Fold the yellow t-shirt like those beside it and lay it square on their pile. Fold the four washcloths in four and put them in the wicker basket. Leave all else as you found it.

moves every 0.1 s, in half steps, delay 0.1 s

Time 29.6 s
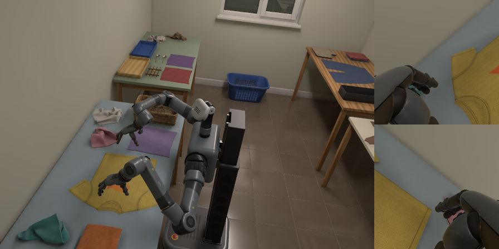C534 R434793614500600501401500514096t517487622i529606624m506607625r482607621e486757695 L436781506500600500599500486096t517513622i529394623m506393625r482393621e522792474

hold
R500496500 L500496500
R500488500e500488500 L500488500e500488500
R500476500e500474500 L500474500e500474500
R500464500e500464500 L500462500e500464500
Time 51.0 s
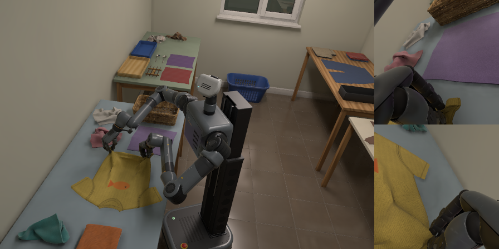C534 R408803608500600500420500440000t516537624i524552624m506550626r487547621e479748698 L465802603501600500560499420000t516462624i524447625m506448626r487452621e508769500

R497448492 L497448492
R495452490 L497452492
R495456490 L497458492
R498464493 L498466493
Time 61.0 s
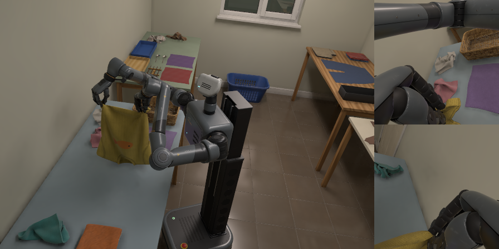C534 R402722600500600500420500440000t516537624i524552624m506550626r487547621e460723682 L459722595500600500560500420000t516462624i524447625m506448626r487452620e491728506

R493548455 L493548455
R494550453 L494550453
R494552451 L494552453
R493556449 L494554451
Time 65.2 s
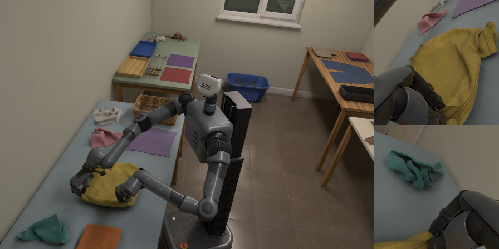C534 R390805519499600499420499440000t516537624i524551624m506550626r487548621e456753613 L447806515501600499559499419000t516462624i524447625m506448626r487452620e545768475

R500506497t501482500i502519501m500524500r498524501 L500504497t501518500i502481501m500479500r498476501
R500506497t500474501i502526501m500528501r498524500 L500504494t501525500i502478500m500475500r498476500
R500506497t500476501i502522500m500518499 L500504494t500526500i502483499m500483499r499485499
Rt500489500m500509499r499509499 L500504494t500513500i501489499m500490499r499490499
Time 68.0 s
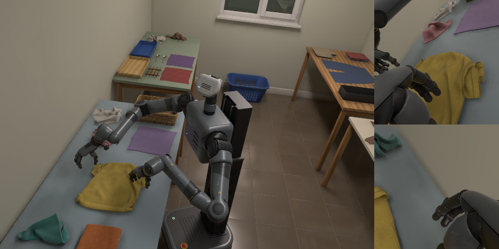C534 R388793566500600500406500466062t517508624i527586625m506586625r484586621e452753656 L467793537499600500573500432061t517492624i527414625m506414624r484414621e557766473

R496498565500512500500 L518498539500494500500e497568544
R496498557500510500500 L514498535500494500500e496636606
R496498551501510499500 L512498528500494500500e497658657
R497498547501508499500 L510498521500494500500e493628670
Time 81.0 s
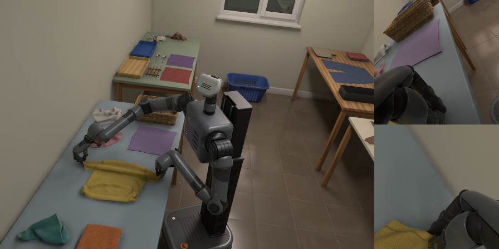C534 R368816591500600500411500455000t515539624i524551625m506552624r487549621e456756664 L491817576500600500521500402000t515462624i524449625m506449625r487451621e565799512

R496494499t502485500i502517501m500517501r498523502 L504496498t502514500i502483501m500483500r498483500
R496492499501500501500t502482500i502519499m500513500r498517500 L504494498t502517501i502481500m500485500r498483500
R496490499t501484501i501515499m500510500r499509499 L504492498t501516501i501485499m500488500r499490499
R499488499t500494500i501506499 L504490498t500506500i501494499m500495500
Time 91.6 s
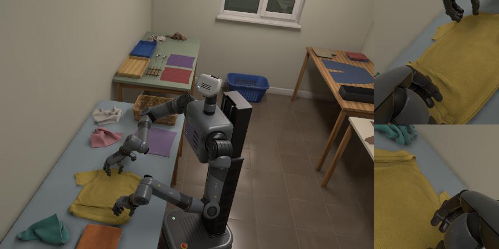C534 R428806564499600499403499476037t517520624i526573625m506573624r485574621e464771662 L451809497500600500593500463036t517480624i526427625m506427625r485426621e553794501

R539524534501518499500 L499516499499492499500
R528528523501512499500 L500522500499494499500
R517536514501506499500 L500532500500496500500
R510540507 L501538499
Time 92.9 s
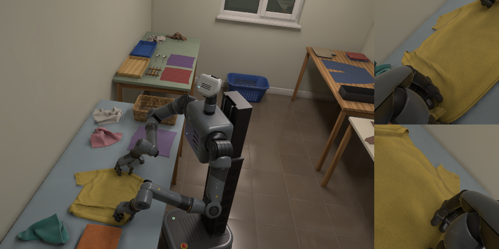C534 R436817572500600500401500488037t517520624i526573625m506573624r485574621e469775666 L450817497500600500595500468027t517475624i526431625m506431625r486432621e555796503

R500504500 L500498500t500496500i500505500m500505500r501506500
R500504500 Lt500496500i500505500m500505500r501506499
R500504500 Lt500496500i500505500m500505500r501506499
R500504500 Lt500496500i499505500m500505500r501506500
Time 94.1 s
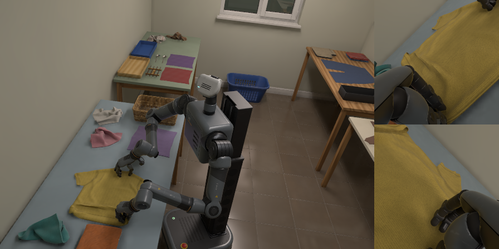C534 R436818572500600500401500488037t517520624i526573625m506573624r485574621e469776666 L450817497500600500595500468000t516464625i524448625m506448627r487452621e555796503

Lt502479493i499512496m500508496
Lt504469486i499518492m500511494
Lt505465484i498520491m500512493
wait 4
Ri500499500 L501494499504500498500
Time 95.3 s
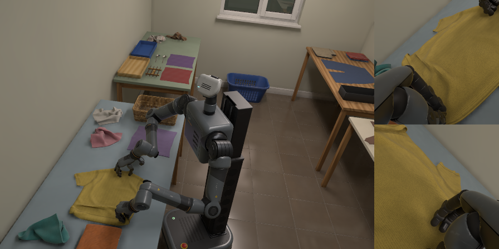C534 R436818572500600500401500488036t517520623i526573625m506573624r485574621e469776667 L450814496503600507595500468000t516462624i524449625m506449626r487452620e553795502

R502502504 L501480490521500495500
R502500507501502501500i500501500 L500482489522500494500
R502500507 L500482489522500491500
R502500507 L500482489522500491500
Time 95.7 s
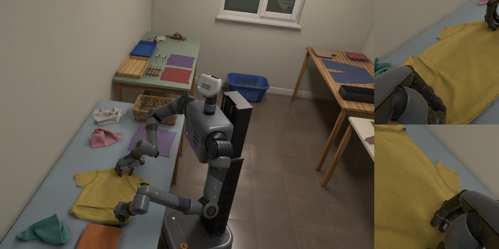C534 R437818573500600500401500489037t517520623i526573625m506573624r485574621e469776667 L451810494507597522595500468000t516462624i524449625m506449626r487452620e549793500

R502500510 L503486489522500494500
R503500514 L503488489522500494500
R503500517t500502500i500498500r500495500 L503488491521500492500
R502500518t500506500i500496500m500498500r501494500 L501490490518500492500
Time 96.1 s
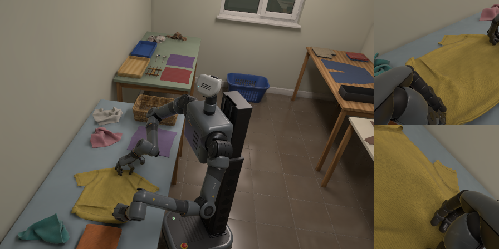C534 R437818575500600500401500489037t517520623i526573625m506573624r485574621e471775670 L451807492512592538595500469000t516461624i524450625m506449626r487452620e545791498

R502500516 L501494493517500494500e483496500
R502500513i500497500m500498500r500497500 L501494493514500497500
R502500513m500498500r500497500 L501496496511500497500
Rm500498500r500497500
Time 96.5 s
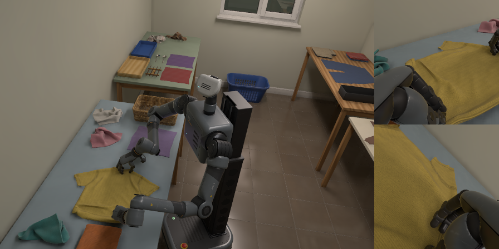C534 R437818579500600500401500489028t517526623i526569625m506571624r486567621e472774673 L452806491516586549595501469000t516461624i524450625m506449626r487452620e542790498

Rt500499500r500497500
R500500500i500499500m500499500
hold
hold
R499482499
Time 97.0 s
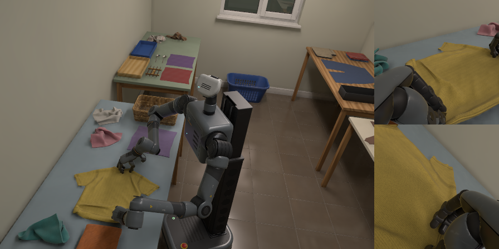C534 R438818579500600500401500489027t517525623i525568625m506569624r486564621e472774673 L452805491516585550595500469000t516461624i524450625m506449626r487452620e542790498

R497464497499498499500
R490454493t499496501i500504500m500503500r499508500e483482495
R483452489500502500500t499495501i500505500m500504500r499510500
R473456482500506500500
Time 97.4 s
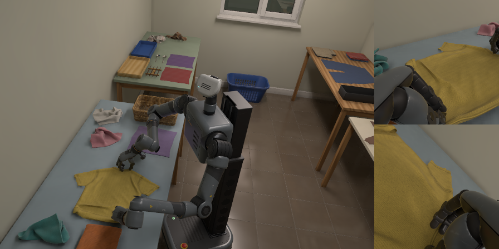C534 R436811578500600500401500488031t517523623i526570625m506570624r486568621e469771672 L452805491516585550595500469000t516461624i524450625m506449626r487452620e542790498

R464460474500508500500t500498500
R455466469500508500500
R450474466500508500500
R451484467500506500500
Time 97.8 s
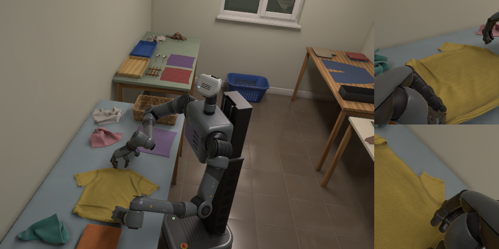C534 R428803573500600500400500494036t517520624i526573625m506573624r485574621e463770663 L452805491516585550595500469000t516461624i524450625m506449626r487452620e542790498

R460490473500504500500e479488467
R477496484
R491498495
hold
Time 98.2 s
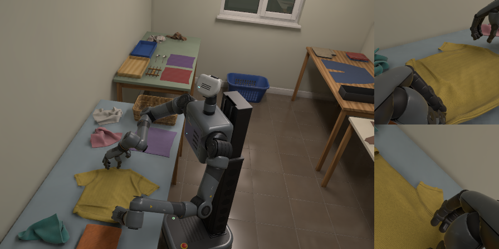C534 R421801568501600500400501497036t517520624i526573625m506573624r485574621e461769658 L452806491516585550595500469000t516461624i524450625m506449626r487452620e542790498

hold
hold
L500500503 B501500501
R503500497 L500500506 B502500504
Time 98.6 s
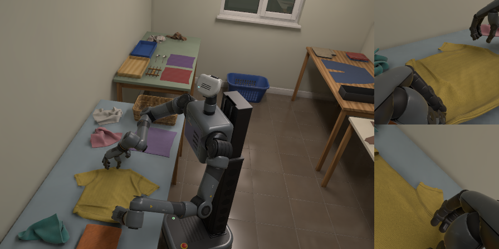C534 R421801568500600500400500496036t517520624i526573625m506573624r485574621e461769658 L452805491516585550595500469000t516461624i524450625m506449626r487452620e542790498

R503500491500498500500 L500500508501502499500 B503500508
R502500486 L502500510 B504500512
R502500486500498500500 L502500513500502500500 B505500514
R504500487500498500500 L500500517500504500500 B507500516
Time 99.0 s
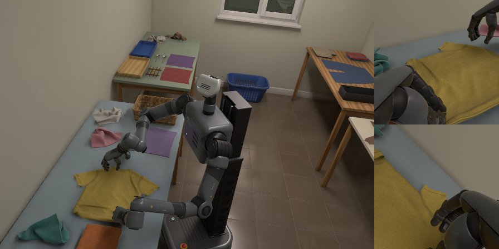C534 R421801562500600500400500493036t517520624i526573625m506573624r485574621e457769653 L453805490516585550595500470000t516461624i524450625m506449626r487452620e543791497

R503500489500496500500 L496500521500506500500 B508500518
R501500490 L494500527500506500500 B508500520
R503502491 L491500530500506500500 B509500522
R504500493 L490498534500506500500 B509500523
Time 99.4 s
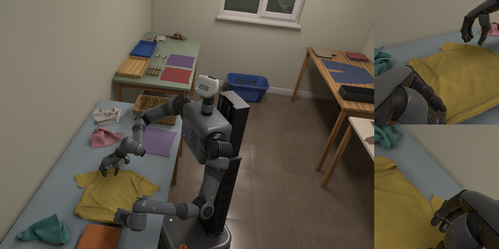C534 R420801551500600500401500486036t517520624i526573625m506573624r485574621e450769644 L455806488515585550596500471000t516461624i524450625m506449626r487452620e545791497

R503500494500498500500 L488498536501508501500 B509500523
L485500539501510501500 B509500523
R500498500 L484500540500510500500 B510500522
L484500540500508500500 B510500522
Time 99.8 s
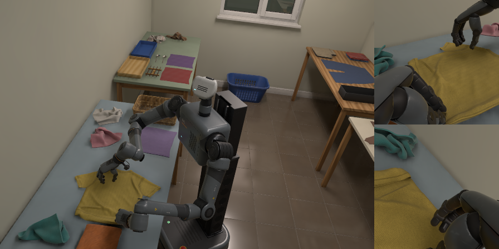C534 R420801539500600500402500478036t517520624i526573625m506573624r485574621e443769634 L456805488514585551596501472000t516461624i524450625m506449626r487452620e545792496

R499500501 L484500537500508500500 B509500521
R500500503 L485500536500508500500 B508500520
R500500506500502500500 L485498533500508500500 B507500518
R497500509 L484498532500508500500 B506500515
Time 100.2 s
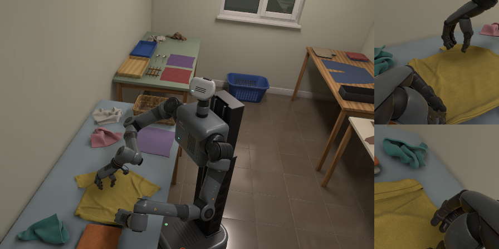C534 R420801529500600500404500472036t517520624i526573625m506573624r485574621e438769626 L455806488515585551596500472000t516461624i524450625m506449626r487452620e545792496

R495500509500502500500 L484498529500506500500 B505500512
R496500510500502500500 L485500524500506500500 B504500509
R495500511500502500500 L486500520 B503500507
R495498511500502500500 L489500514500504500500 B502500504
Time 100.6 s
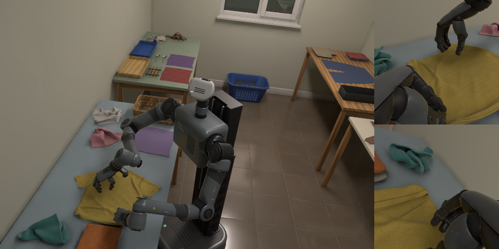C534 R420801526500600500405501470036t517520624i526573625m506573624r485574621e436769624 L454806489516585550596500470000t516461624i524450625m506449626r487452620e544792495

R495498511500504500500 L492498512
R495500511 L492498509500502500500
R497500509 L495500506
R499498504 L496500504
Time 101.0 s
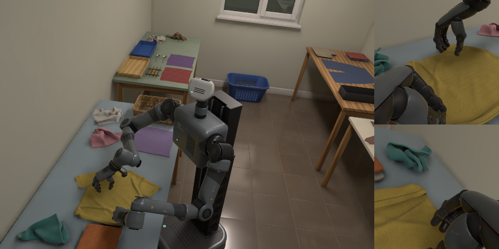C534 R419801527501600500404501472036t517520624i526573625m506573624r485574621e435769625 L452805490516585550595500469000t516461624i524450625m506449626r487452620e542791495

hold
R500500500
hold
L503500500500502500500
hold
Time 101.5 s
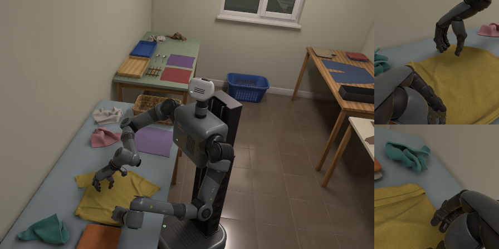C534 R419801528500600500404501472036t517520624i526573625m506573624r485574621e435769625 L452805491516585550595500469000t516461624i524450625m506449626r487452620e542791495

L500500500
hold
R491500497
R476500491500502500500
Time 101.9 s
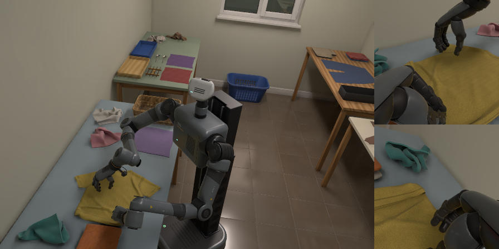C534 R418801528500600500404501472036t517520624i526573625m506573624r485574621e435769625 L452806491517585550595500468000t516461624i524450625m506449626r487452620e542791495

R463500484500504500500
R451500479500506500500
R443502476500508500500
R440502473499508501500
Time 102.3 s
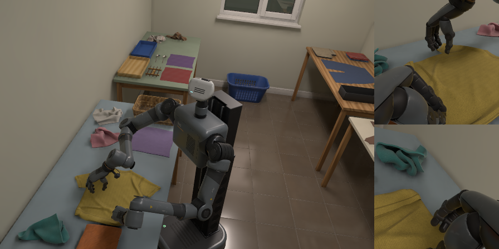C534 R408801523501600501403501476036t517520624i526573625m506573624r485574621e434768620 L452805491517585550595500468000t516461624i524450625m506449626r487452620e542791495

R440504471499508501500
R441506469499508501500e495484462
R444508469499508501500e496484460
R450510469499510501500e499486458
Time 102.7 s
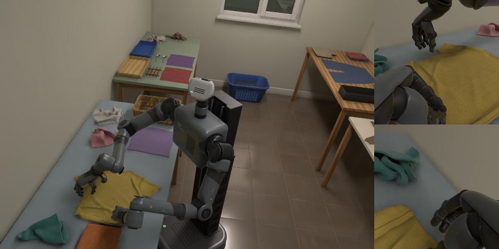C534 R395803516501600500402501482036t517520624i526573625m506573624r485574621e433765612 L452806491517585550595500468000t516461624i524450625m506449626r487452620e542791495

R457516470499510501500
R461522469499508501500
R468532473
R480542481499502501500
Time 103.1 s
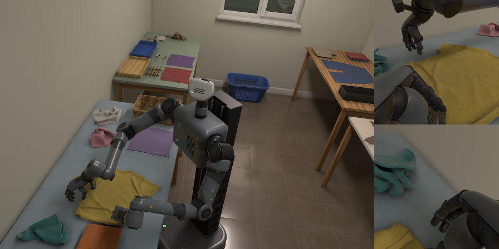C534 R387808510501600500401501487036t517520624i526573625m506573624r485574621e435763602 L452806491517585550595500468000t516461624i524450625m506449626r487452620e542792495

R490546490499502501500
R497542497
R500530500
hold
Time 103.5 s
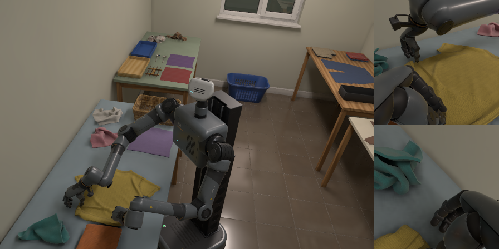C534 R385816509500600500401500488036t517520624i526573625m506573624r485574621e437765600 L452806491517585550595500468000t516461624i524450625m506449626r487452620e542792495

hold
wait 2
R503496497
R507494493
R510492490
